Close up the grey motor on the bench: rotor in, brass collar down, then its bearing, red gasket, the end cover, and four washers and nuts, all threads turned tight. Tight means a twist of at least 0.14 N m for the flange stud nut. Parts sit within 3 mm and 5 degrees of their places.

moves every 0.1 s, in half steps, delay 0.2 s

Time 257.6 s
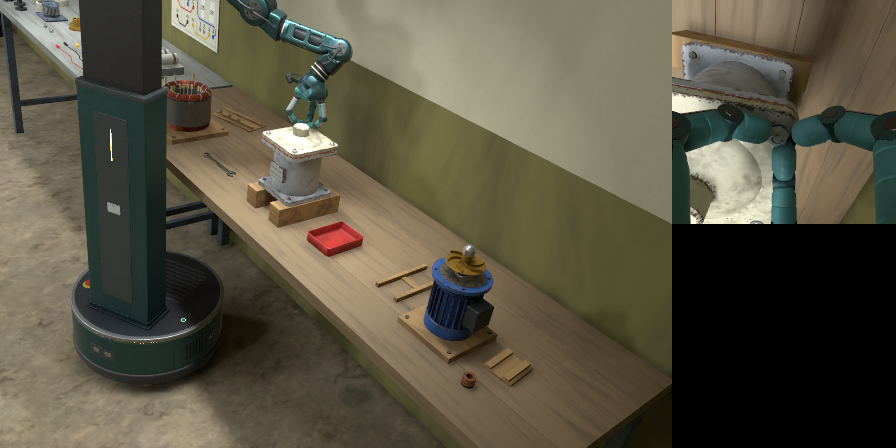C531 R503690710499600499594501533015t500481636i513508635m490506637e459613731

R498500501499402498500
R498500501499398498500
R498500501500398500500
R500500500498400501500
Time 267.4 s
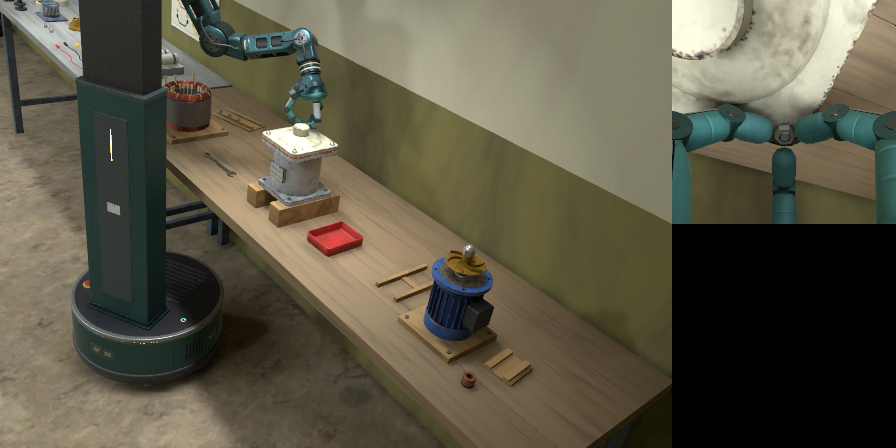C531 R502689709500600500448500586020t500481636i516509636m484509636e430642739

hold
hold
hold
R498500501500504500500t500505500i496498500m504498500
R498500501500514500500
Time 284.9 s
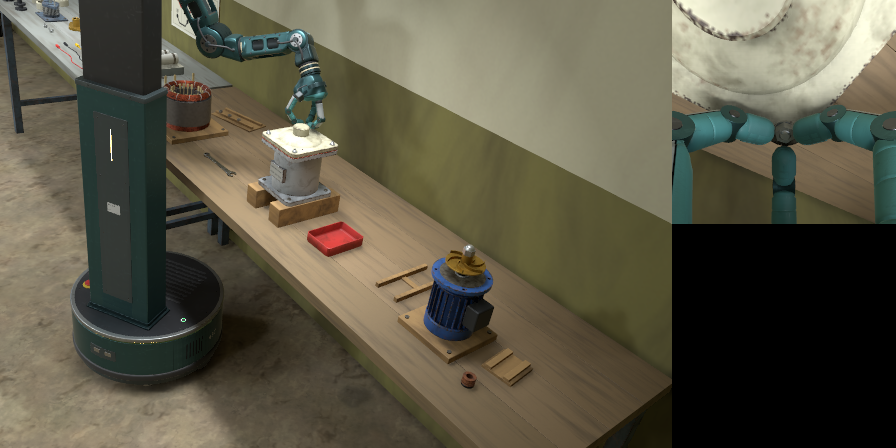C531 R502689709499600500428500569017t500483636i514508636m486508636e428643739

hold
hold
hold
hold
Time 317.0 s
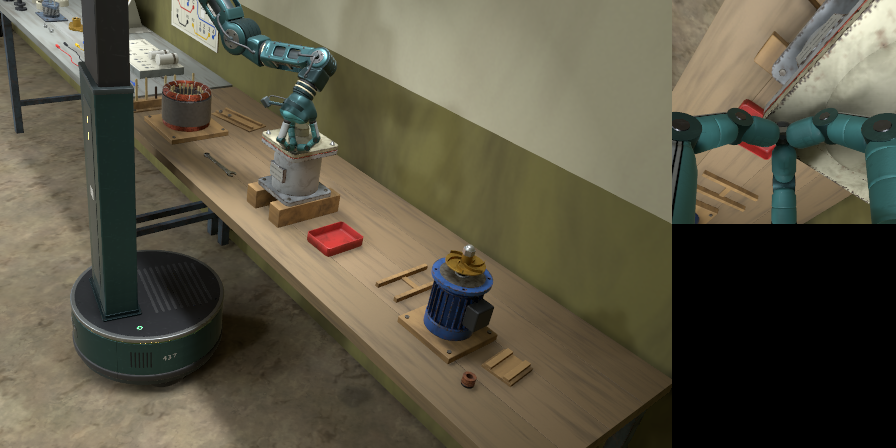C531 R496688663501600501574499567009t500487636i510506636m489507636e450629710

R499500498500570500500i494496496m508495494
R497500500498532501500
Rt500506496i492495494m509494493
hold
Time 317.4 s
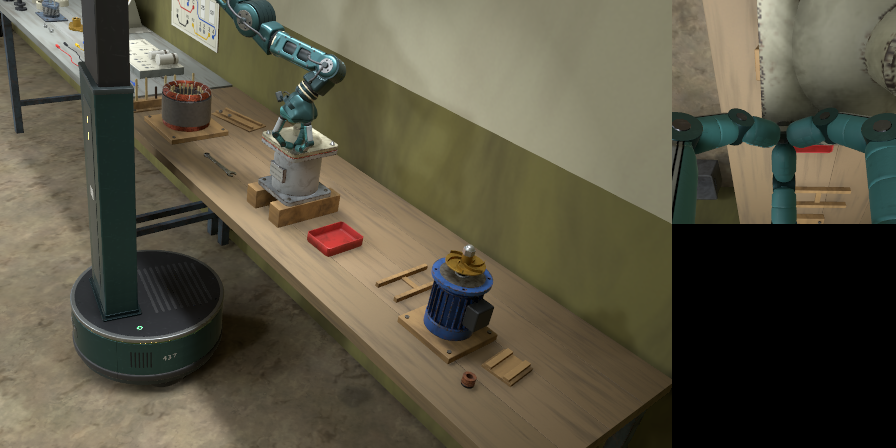C531 R496688663500600500599499517008t500488636i510506636m489506636e460613700

Ri491495493
R497502500502496499500t500503498i496497497m505497497
R497502500502494499500t500499500i500500501m501500500
R498502501500470500500i501501500m499501500
R498502501500434500500t500498500i502501500m498501500
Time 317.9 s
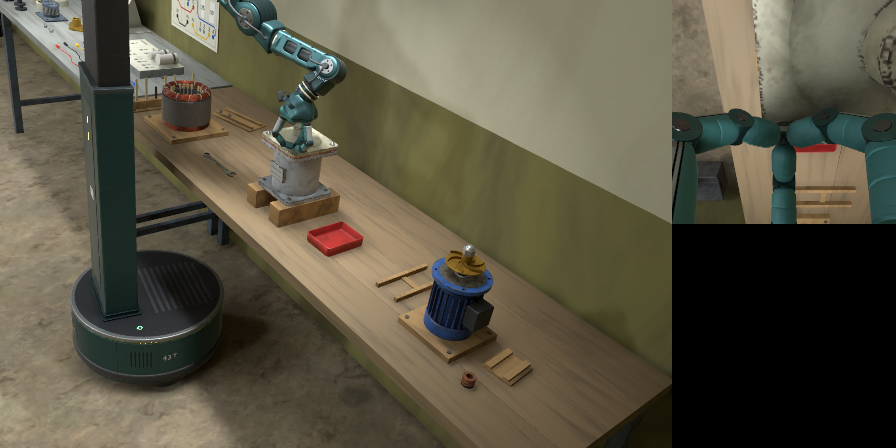C531 R496688663500600500599500514008t500488636i510506636m489506636e460612700

R498502501500408500500t500497500i502501500m497502500
R498502501499394498500t500496500i503502500m497502500
R498502501499388498500t500498500
R498500501499388498500t500499500
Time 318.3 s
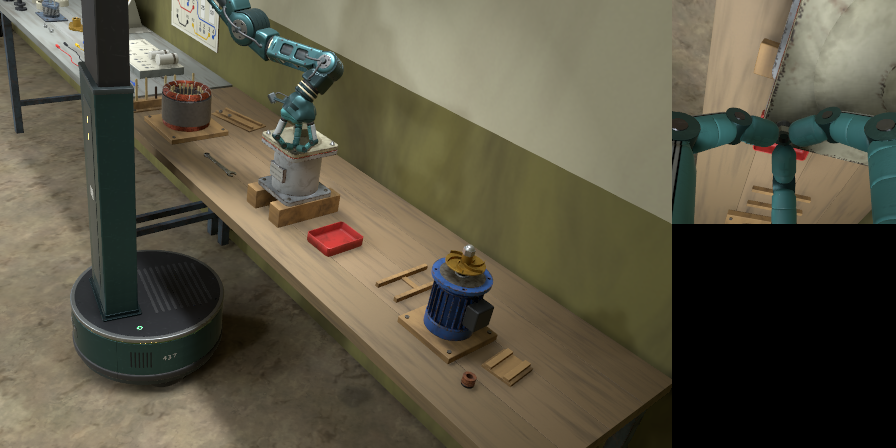C531 R496688663500600501585499552012t500486636i512507636m487507636e455623706

R500498500499390498500
R499500498497390500500t500499501i501501500
R497500500497390500500
R497500500500390500500
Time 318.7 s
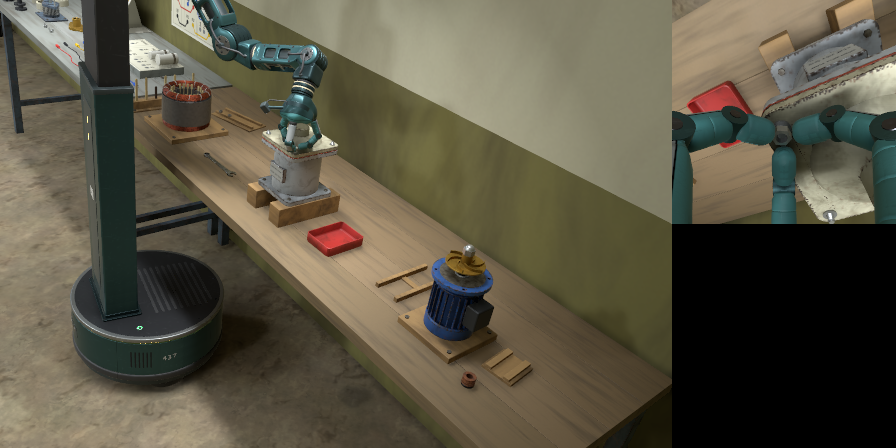C531 R496688663500600501518499598017t500483636i514508636m485509636e443637713

R499500498499406498500
R500500497499448498500
hold
hold
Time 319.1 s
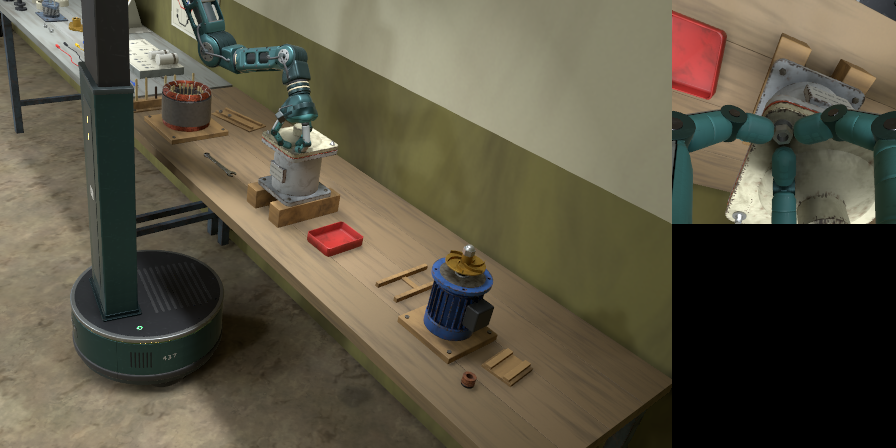C531 R496688663500600500444500583018t500483637i515509636m485509636e433643715

hold
R498500501500502500500t500505500i496498500m504498500
R498500501500512500500
R498502501501550502500t500505500i496498500m504498500
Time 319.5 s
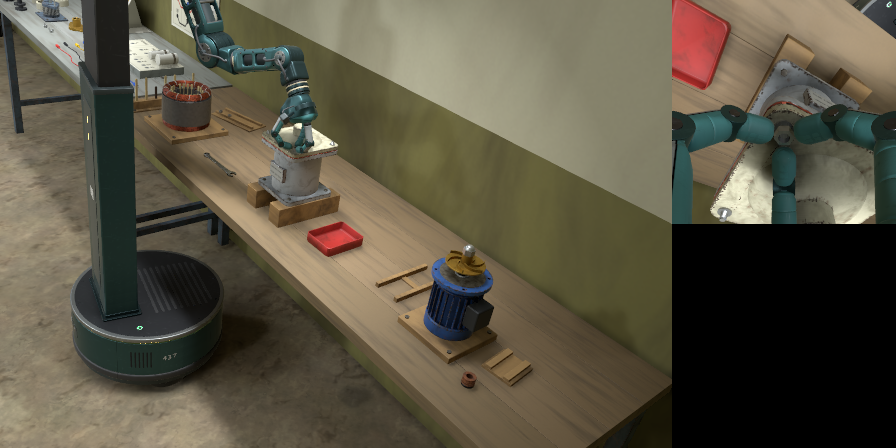C531 R496688663500600500438500579018t500483637i515509636m485509636e433643715

R498502501501588502500t500500499i496497500m504498500
R500502503500606500500t500499499i496498500m501500500
R500502503498610501500t500500499i499500500
R500502500498612501500t500506497i495497495m506496495
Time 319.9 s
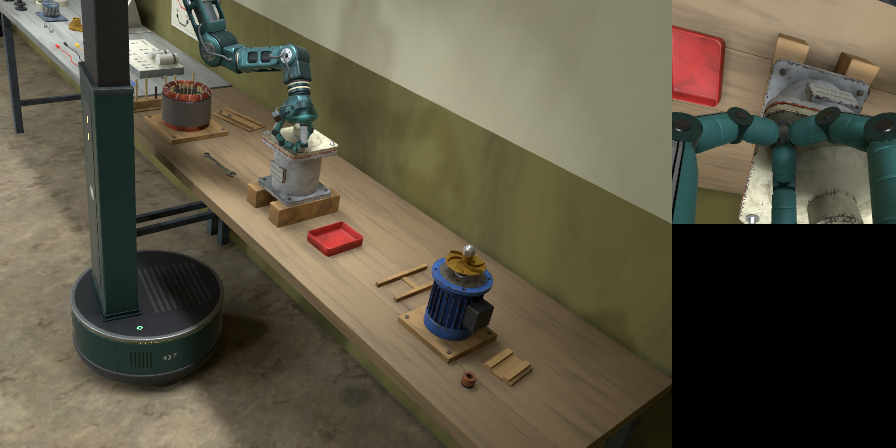C531 R496688663500600501470499595010t500486637i511506637m489507637e436641715

R502500499500612500500t500511494i489494490m512493490
R502500499501610502500t500514491i485491486m517490485
R500500500501608502500i485491487
R500500500500602500500
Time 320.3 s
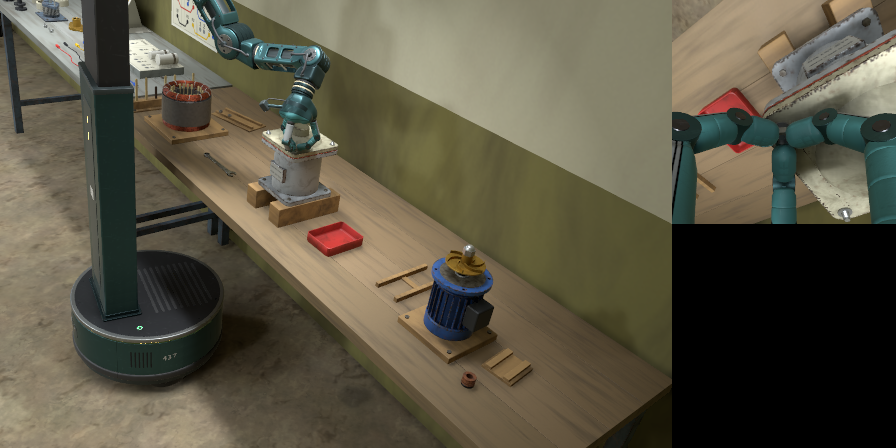C531 R496688663501600500550499587008t500487636i510505636m489507637e447633711

R502500499500594500500t500512492
R499500498500570500500
R499500498500532500500
R499500498500508500500
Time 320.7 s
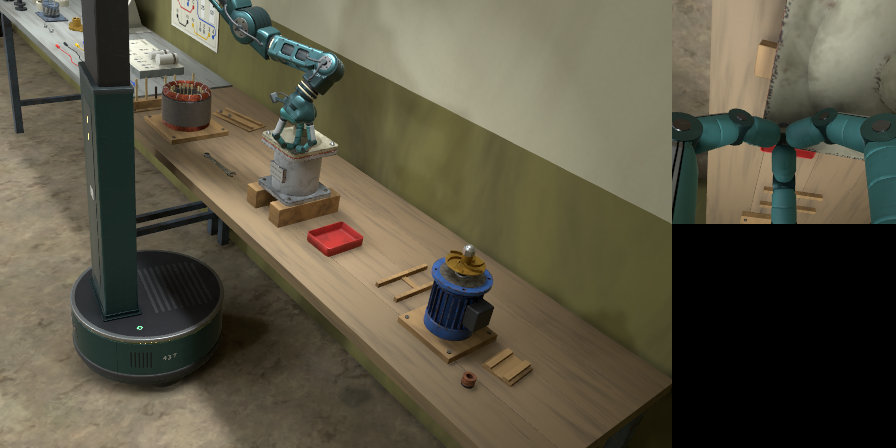C531 R496688663500600500593499536008t500488636i510505636m489507636e458617702

hold
Rt500508494i489494491m513492489
R497500500500498500500t500504497i494497496m507496495
R497500500500496500500t500500501i499500500m501500500
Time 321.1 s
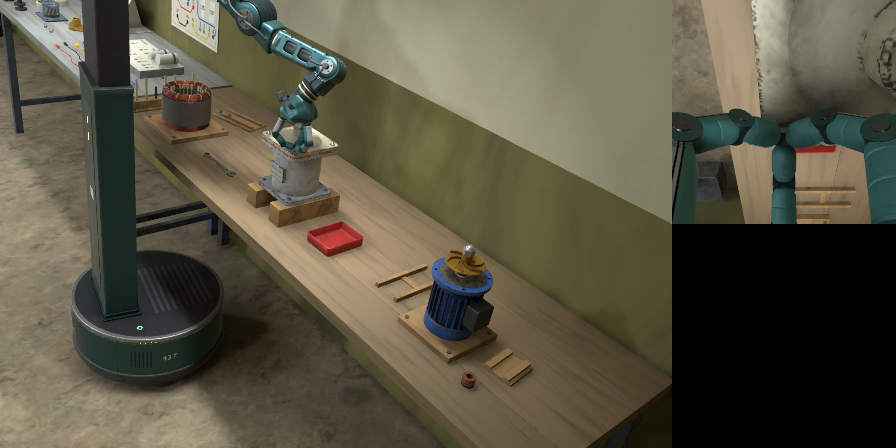C531 R496688663500600500599500514008t500488636i509505636m489507637e460612700

R499500498500474500500t500499500i501500500m499500500
R500502500500438500500t500498500i501501500m498501500
R498502501500410500500t500497500i502501500m497502500
R498502501500396500500t500497500i502501499m497502500
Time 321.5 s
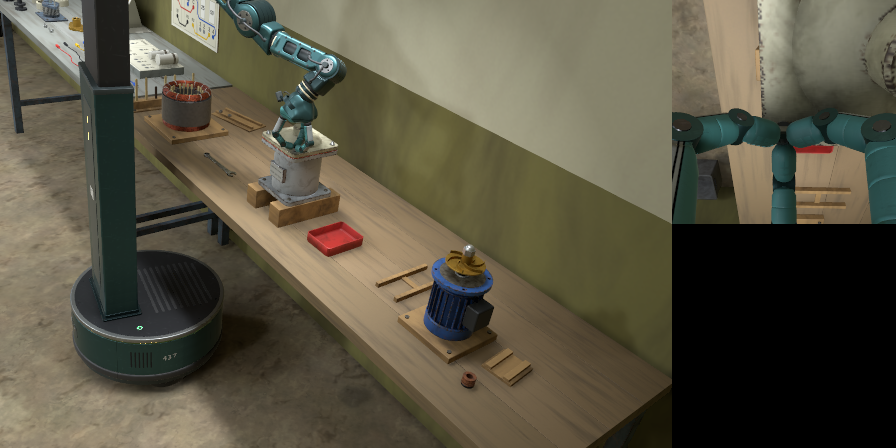C531 R496688663500600500598500521009t500487636i510506636m489507637e459615701

R498502501500390500500t500496500i503502499m497502500
R498500501499388498500t500498500i503502500m499501500
R498500501499388498500
R498500501499390498500
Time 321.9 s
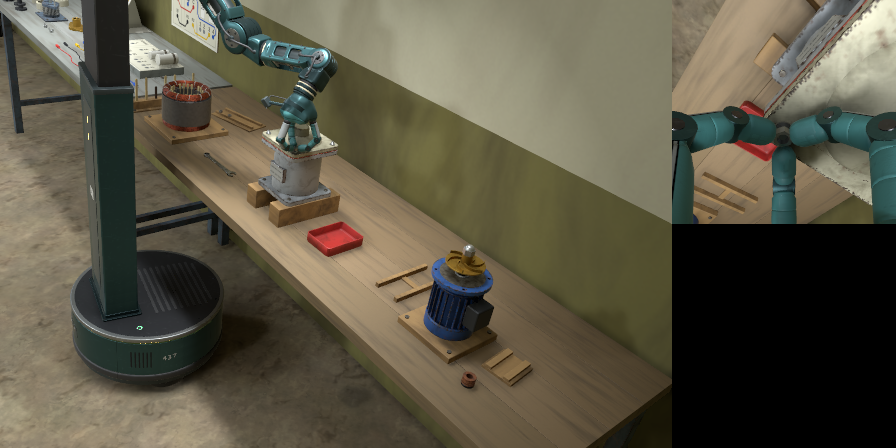C531 R496688663500600501559499581015t500484636i512507636m485508637e449630710

R498500501499390498500
R499500498500390500500
R499500498499404498500
R500500497499444498500
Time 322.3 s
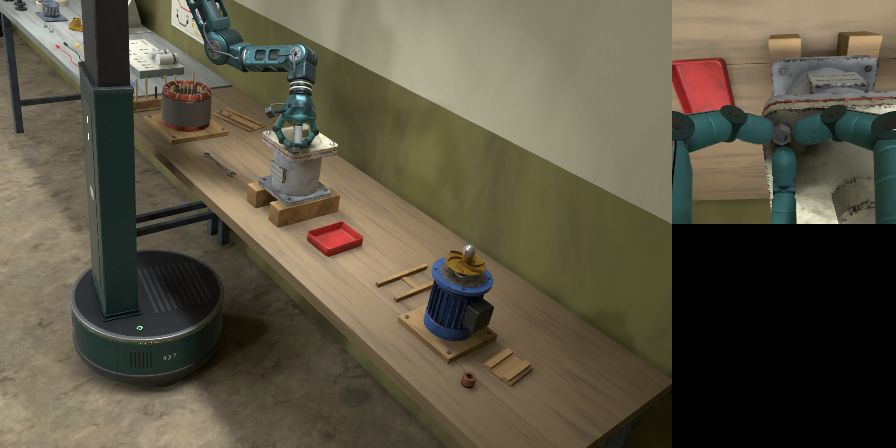C531 R496688664500600501479499598018t500483636i515508636m485509637e437641715

R499500498
R500500500500498500500
hold
Rt500504500i497498501m504498500
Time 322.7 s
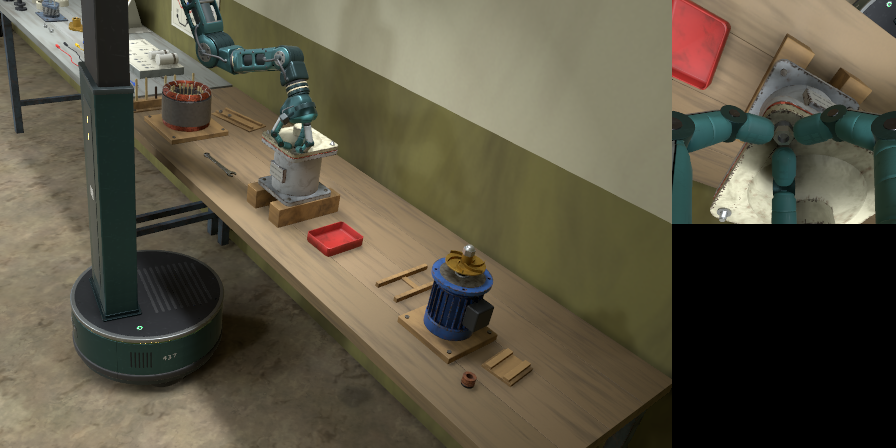C531 R496688663500600500438500579018t500483636i515508636m485509637e433643715

R498500501500504500500t500505500i496498501m505497500
R498500501500518500500t500505500i496498500
R500502500501558502500t500499500i495497500m505497500
R500502500501594502500t500499500i495497500m502499500
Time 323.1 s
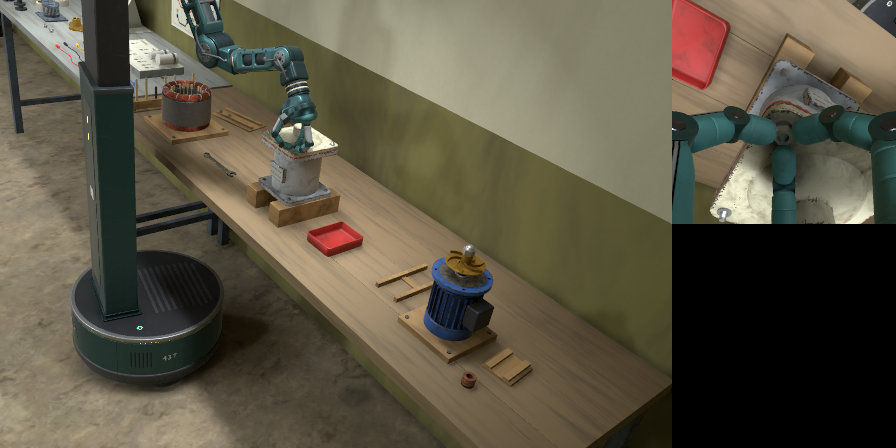C531 R496688663500600500439500579015t500485636i514508637m486508637e432643715

R498502501498608501500t500501499i498499499m502499499
R500502500498610501500t500508496i493496493m508495493
R502502499501610502500t500512492i488493488m515491487
R502502499501612502500t500513491i485491486m517490484
